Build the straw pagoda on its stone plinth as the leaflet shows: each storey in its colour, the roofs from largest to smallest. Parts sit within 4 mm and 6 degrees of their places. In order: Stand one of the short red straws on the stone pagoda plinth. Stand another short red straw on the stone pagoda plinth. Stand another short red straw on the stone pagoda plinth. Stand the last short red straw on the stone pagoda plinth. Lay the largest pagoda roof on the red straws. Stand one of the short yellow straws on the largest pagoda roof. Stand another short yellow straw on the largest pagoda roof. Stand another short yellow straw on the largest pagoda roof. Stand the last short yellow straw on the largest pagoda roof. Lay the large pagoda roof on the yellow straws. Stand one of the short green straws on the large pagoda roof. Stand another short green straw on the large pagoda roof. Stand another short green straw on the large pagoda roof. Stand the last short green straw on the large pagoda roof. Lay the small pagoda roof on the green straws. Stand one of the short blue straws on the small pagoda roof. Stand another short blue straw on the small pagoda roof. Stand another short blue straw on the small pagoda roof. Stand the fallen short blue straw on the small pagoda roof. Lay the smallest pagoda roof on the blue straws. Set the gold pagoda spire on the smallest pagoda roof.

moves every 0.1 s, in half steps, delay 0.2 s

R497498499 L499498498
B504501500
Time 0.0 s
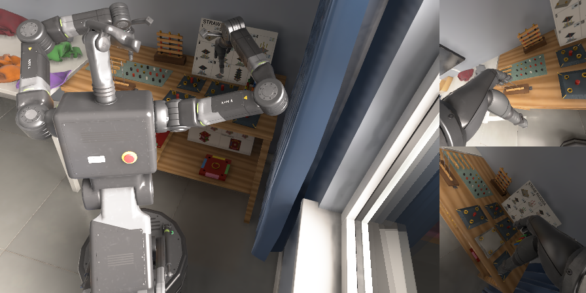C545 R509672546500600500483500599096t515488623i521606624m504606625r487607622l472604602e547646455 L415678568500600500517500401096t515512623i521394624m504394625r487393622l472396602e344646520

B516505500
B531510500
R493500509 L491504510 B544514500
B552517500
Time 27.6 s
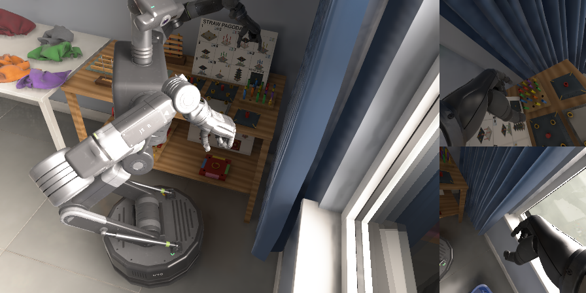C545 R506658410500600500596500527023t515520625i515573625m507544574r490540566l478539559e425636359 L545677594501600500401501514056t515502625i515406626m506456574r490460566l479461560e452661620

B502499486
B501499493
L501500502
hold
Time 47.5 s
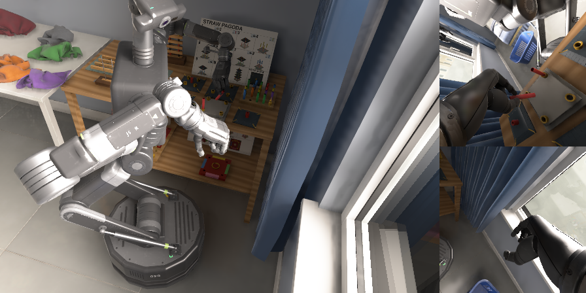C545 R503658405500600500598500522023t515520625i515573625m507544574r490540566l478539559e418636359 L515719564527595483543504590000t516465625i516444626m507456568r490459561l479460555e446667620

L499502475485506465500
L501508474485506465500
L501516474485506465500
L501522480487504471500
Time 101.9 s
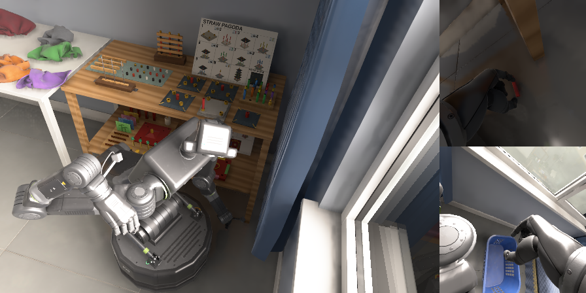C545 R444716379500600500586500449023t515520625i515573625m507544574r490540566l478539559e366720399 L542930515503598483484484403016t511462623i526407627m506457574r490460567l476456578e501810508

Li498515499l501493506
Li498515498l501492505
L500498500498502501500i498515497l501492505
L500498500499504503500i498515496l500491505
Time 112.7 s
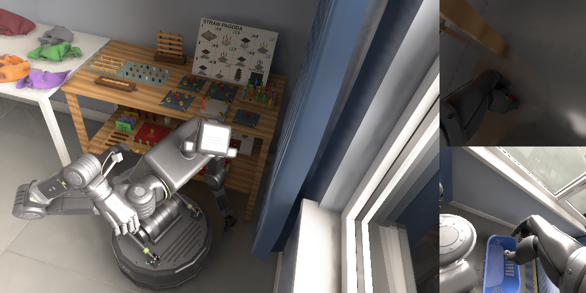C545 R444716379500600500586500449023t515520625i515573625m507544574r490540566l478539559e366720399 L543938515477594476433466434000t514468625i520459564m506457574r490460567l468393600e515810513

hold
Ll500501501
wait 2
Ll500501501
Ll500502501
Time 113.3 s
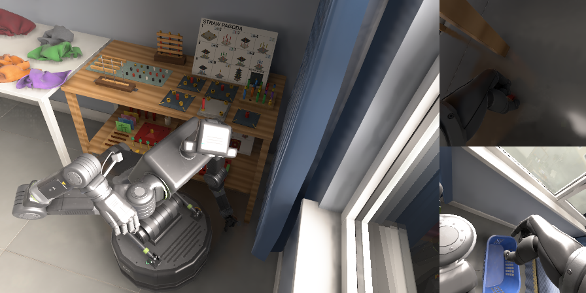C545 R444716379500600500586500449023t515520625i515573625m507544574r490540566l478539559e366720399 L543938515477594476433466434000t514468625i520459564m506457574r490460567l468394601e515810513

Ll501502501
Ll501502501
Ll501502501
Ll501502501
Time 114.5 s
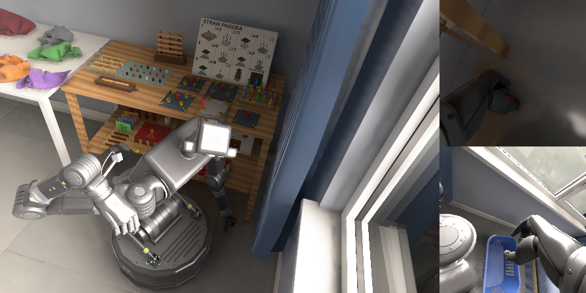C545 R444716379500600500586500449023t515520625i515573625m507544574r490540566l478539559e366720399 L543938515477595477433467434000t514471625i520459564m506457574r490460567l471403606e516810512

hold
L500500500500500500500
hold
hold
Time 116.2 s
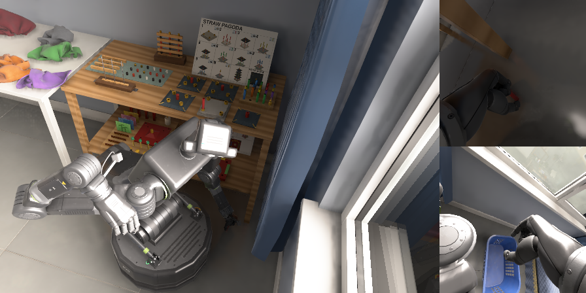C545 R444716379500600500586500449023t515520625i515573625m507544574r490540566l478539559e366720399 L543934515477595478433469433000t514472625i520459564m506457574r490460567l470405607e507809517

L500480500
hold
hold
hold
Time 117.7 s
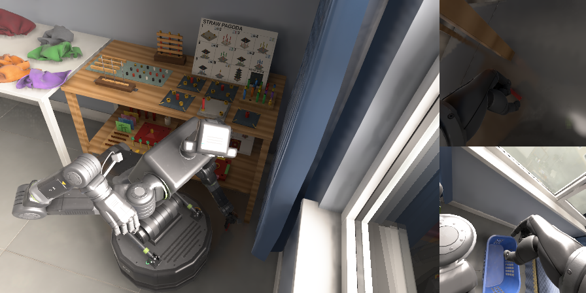C545 R444716379500600500586500449023t515520625i515573625m507544574r490540566l478539559e366720399 L543929515477595478433469433000t514472625i520459564m506457574r490460567l473405607e501807522

L502506499500506500500l499498499
L502508499500506500500l500499500
L502508499502506499500
L500508500502506499500
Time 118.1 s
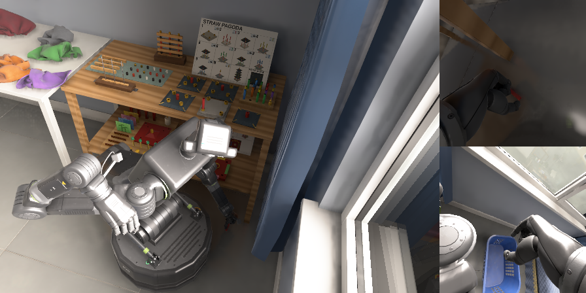C545 R444716379500600500586500449023t515520625i515573625m507544574r490540566l478539559e366720399 L543930514477595479431469435000t514472625i520459564m506457574r490460567l472402606e502807522

L501510497499506498500l500498499
L502510499499508498500
L502510499500508500500
L500510500502508499500
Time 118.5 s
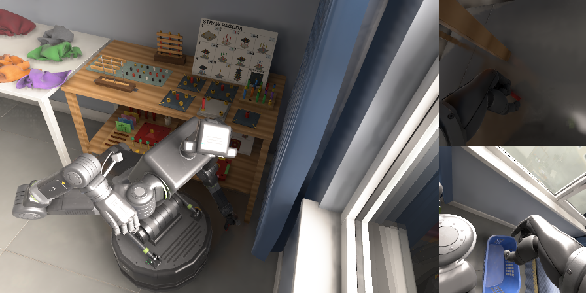C545 R444716379500600500586500449023t515520625i515573625m507544574r490540566l478539559e366720399 L544932514477595480428470438000t514472625i520459564m506457574r490460567l473402606e504808520

L502508499501506497500
L499508498499506498500
L500506500500506500500
L500504500
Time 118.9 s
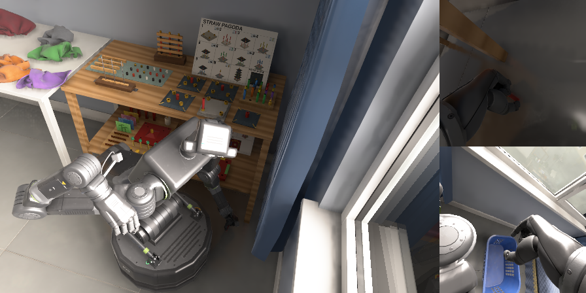C545 R444716379500600500586500449023t515520625i515573625m507544574r490540566l478539559e366720399 L544934514477596482424471442000t514472625i520459564m506457574r490460567l472400605e507809517

L501502502500502500500
hold
L500500500
hold
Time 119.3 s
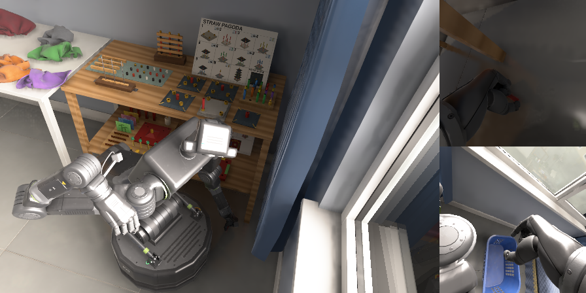C545 R444716379500600500586500449023t515520625i515573625m507544574r490540566l478539559e366720399 L544935514476596483423471444000t514472625i520459564m506457574r490460567l472400605e508809516

hold
Ll500498499
hold
Ll500498499
hold
Ll500499499
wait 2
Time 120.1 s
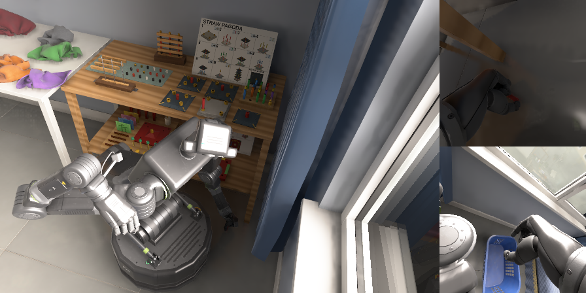C545 R444716379500600500586500449023t515520625i515573625m507544574r490540566l478539559e366720399 L544935514476596483422471444000t514472625i520459564m506457574r490460567l472398603e508809516

Ll500499500
Ll500499500
hold
Ll499499499
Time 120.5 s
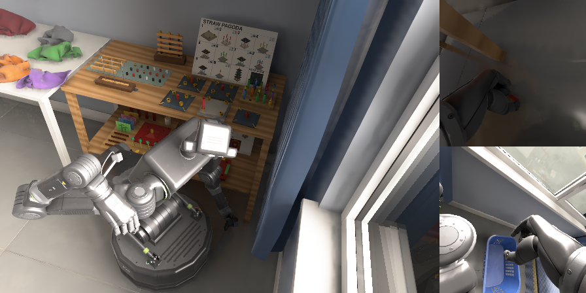C545 R444716379500600500586500449023t515520625i515573625m507544574r490540566l478539559e366720399 L544935514476596483422471444000t514472625i520459564m506457574r490460567l473399604e508809516

Ll500499500
hold
L500500500500498500500
L500502500500496500500l499498499
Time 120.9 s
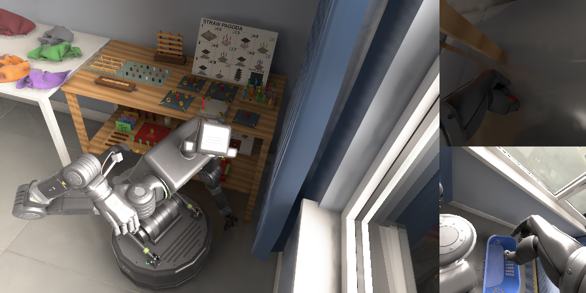C545 R444716379500600500586500449023t515520625i515573625m507544574r490540566l478539559e366720399 L544935514476596483422471444000t514472625i520459564m506457574r490460567l473400605e508809516

Ll499498499
L499504498501498502500l499498499
L499506498l500498499
L502508499l500498499
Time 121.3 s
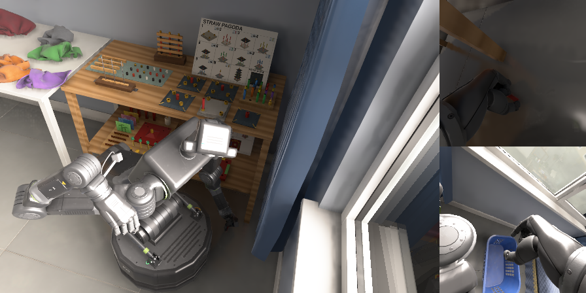C545 R444716379500600500586500449023t515520625i515573625m507544574r490540566l478539559e366720399 L544935514477596482424471443000t514472625i520459564m506457574r490460567l472398603e509809515

L501508502l500498499
L500506500
L498506501
L500504500l500499499
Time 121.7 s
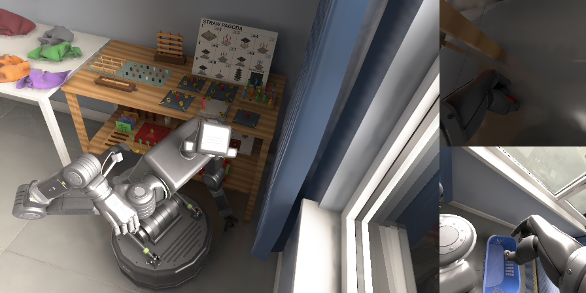C545 R444716379500600500586500449023t515520625i515573625m507544574r490540566l478539559e366720399 L544937514476595482424470442000t514472625i520459564m506457574r490460567l472395602e513810513

L500504500
hold
L502502499l500499500
hold
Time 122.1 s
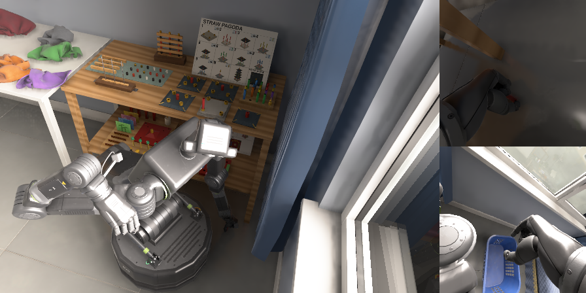C545 R444716379500600500586500449023t515520625i515573625m507544574r490540566l478539559e366720399 L544938514476595482424470442000t514472625i520459564m506457574r490460567l472397603e516810511

hold
Ll499498499
Ll499499500
hold
Ll500499499
L500500504l500499500
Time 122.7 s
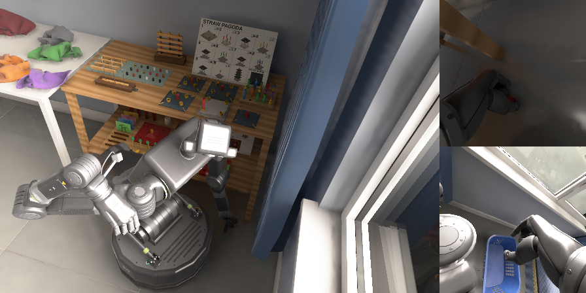C545 R444716379500600500586500449023t515520625i515573625m507544574r490540566l478539559e366720399 L544938514476595483424470442000t514472625i520459564m506457574r490460567l471395602e518810510

L500500506l501501500
Ll500501501
Ll500499500
Ll500499500
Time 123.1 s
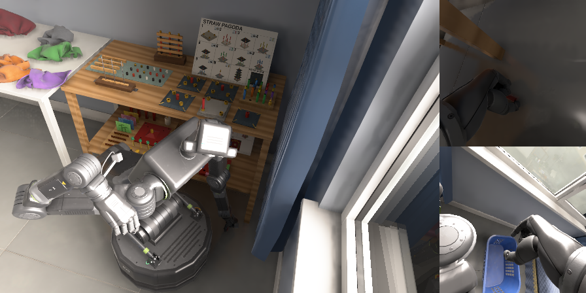C545 R444716379500600500586500449023t515520625i515573625m507544574r490540566l478539559e366720399 L544939515476595483424470442000t514472625i520459564m506457574r490460567l472397603e519810510

Ll500498499
hold
Ll499502501
hold
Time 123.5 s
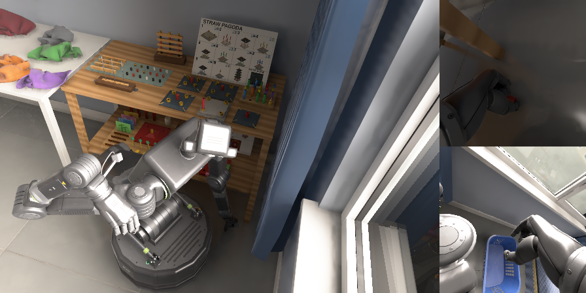C545 R444716379500600500586500449023t515520625i515573625m507544574r490540566l478539559e366720399 L544939515476595483424470442000t514472625i520459564m506457574r490460567l472396602e519810510

hold
Ll499502501
Ll499502501
Ll499502501
Ll499502501
Ll500502501
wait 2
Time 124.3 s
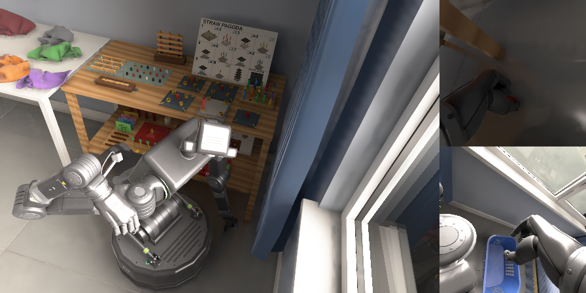C545 R444716379500600500586500449023t515520625i515573625m507544574r490540566l478539559e366720399 L544939515476595483424470442000t514472625i520459564m506457574r490460567l470401605e519810510

Ll500501501
hold
Lt500501500l501502501
Ll501502501
Ll501502501
Ll501502501
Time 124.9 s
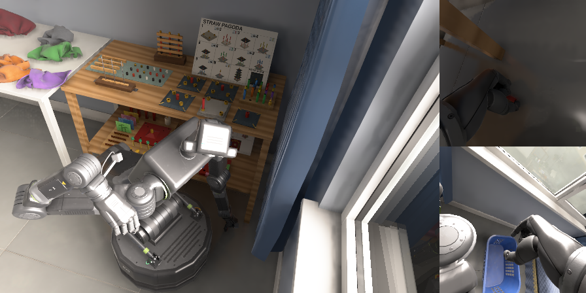C545 R444716379500600500586500449023t515520625i515573625m507544574r490540566l478539559e366720399 L544939515476595483424470442000t514472625i520459564m506457574r490460567l470402606e519810510

hold
Ll500502501
hold
Lt499500500
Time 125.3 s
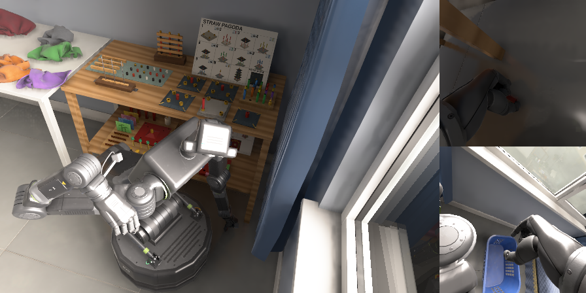C545 R444716379500600500586500449023t515520625i515573625m507544574r490540566l478539559e366720399 L544939515476596483424470442000t514473625i520459564m506457574r490460567l471404607e519810510

Ll501501500
hold
hold
hold
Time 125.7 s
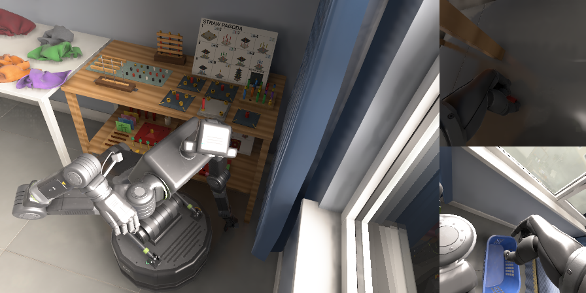C545 R444716379500600500586500449023t515520625i515573625m507544574r490540566l478539559e366720399 L544939515476596483424470442001t514474625i520459564m506457574r490460567l471405607e519810510

hold
L500500500500496500500
L500500500500492500500
L502500499500490500500
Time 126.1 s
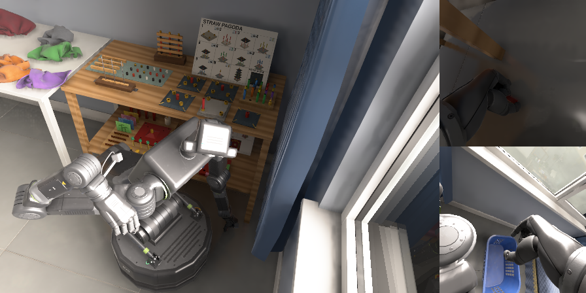C545 R444716379500600500586500449023t515520625i515573625m507544574r490540566l478539559e366720399 L544939515476596483424470442002t513475625i520459564m506457574r490460567l471407608e519810510

L503498501500490500500
L503498501498492501500
L500500500498494501500
L500500500499496498500
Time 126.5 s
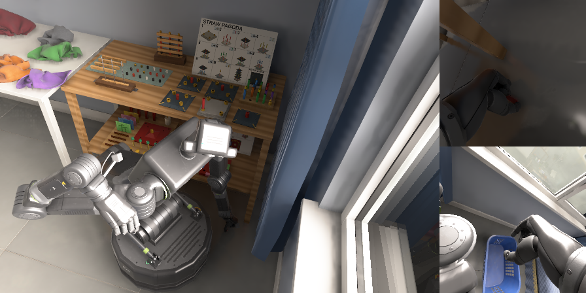C545 R444716379500600500586500449023t515520625i515573625m507544574r490540566l478539559e366720399 L544939515477596482428471437002t514475625i520459564m506457574r490460567l472407608e520810509

hold
hold
hold
L500498500
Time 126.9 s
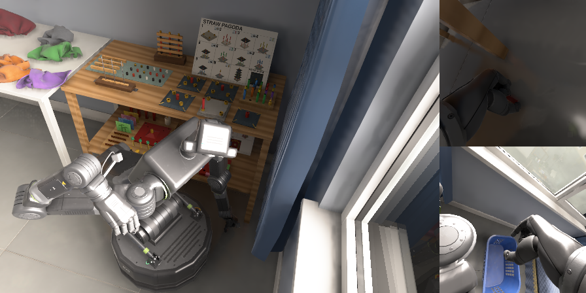C545 R444716379500600500586500449023t515520625i515573625m507544574r490540566l478539559e366720399 L544939515478596481429471435002t514475625i520459564m506457574r490460567l472407608e520810509

L500496500
L500494500
L500492500
L500490500
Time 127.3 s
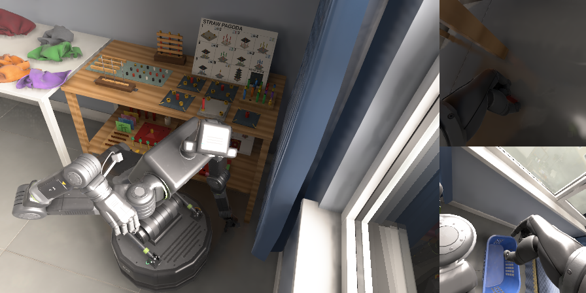C545 R444716379500600500586500449023t515520625i515573625m507544574r490540566l478539559e366720399 L544938515478596481429471436002t514475625i520459564m506457574r490460567l472407608e518810509

L498486501
L500484500
L500482500
L500480500
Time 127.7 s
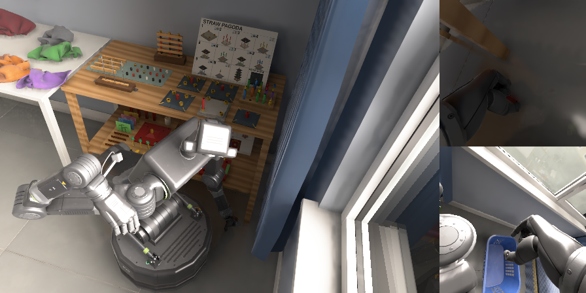C545 R444716379500600500586500449023t515520625i515573625m507544574r490540566l478539559e366720399 L544936515478596481429471435002t514475625i520459564m506457574r490460567l472407608e511810513

L500480500
L500488500
Ll500501500
hold
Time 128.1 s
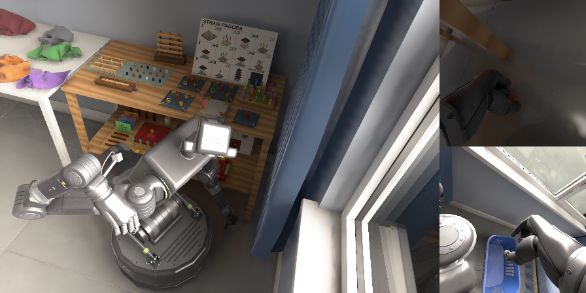C545 R444716379500600500586500449023t515520625i515573625m507544574r490540566l478539559e366720399 L544932515478596480429471435002t514475625i520459564m506457574r490460567l472407608e504809517

hold
L502490493500506500500l501498499
L503480484501512502500
L500476478501518502500
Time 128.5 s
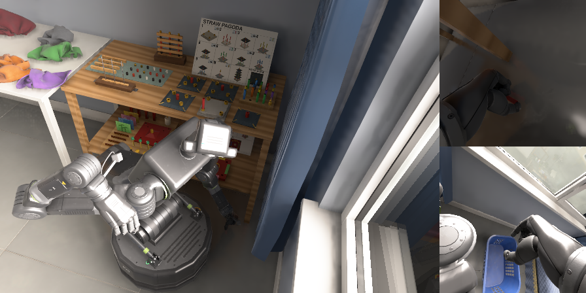C545 R444716379500600500586500449023t515520625i515573625m507544574r490540566l478539559e366720399 L544932515478596480429471436003t514476625i520459564m506457574r490460567l471409609e504809518

L499476475501520502500
L498476471500520500500
L498476467498520501500
L495476463499522503500
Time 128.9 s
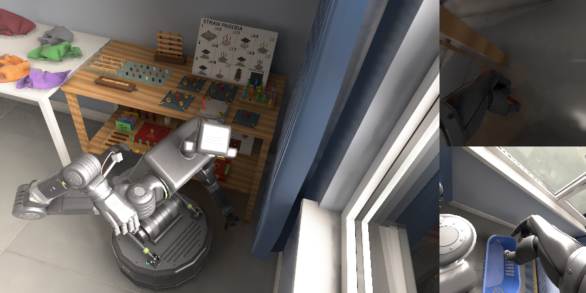C545 R444716379500600500586500449023t515520625i515573625m507544574r490540566l478539559e366720399 L544928511475596484423471444003t514476625i520459564m506457574r490460567l472409608e500807521

L499476462501524502500e498494522
L498476460501526502500e506494528
L497476458500526500500e514494531
L494476455500528500500e517494528
